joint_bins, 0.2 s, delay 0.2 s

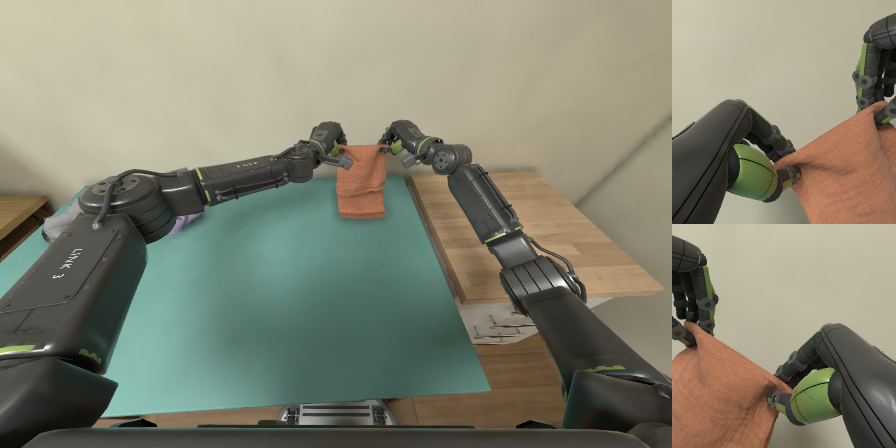R joints 54 27 -35 74 60 -29 -4, 725 -138 1029, 57 42 -70, 68 25 69, 4, tips 16 34 125, 20 53 126, 3 52 126, -12 47 122, -27 49 109. L joints 85 20 -95 75 -1 -32 101, 719 -16 1029, 62 -36 -70, -70 16 -70, 2, tips 17 -35 124, 22 -52 126, 4 -52 126, -13 -47 122, -28 -49 109. Torso joints 403. Base. Head 0 48. Camera 104 -1 1370, 67 0 -74, 0 -100 0

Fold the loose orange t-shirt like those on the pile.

137 127 123 139 119 100 150 0 128 128 128 128 128 128 128 128 128 128 128 128 128 128 128 148 137 114 142 168 126 112 0 128 128 128 128 128 128 128 128 128 128 128 128 128 128 128 132 128 128 128 128 128
